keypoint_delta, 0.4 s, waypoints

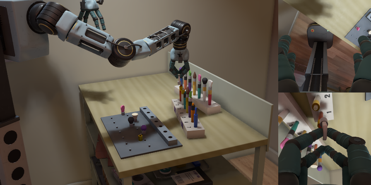R 166 434 1404, 0 97 23, -100 -1 7, 0, tips 19 -7 130, 19 8 131, -19 5 130, -19 -4 130. L -239 220 1524, 0 100 0, 78 0 -62, 112, tips 19 66 131, 19 -66 131, -19 -66 131, -19 66 131. Base. Camera 610, -2 35 94, 100 5 0

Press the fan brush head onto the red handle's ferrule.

R512500524492500504493500498t500530479i500456458m500459461r500540462 L500500500499500499499500499 B500500500
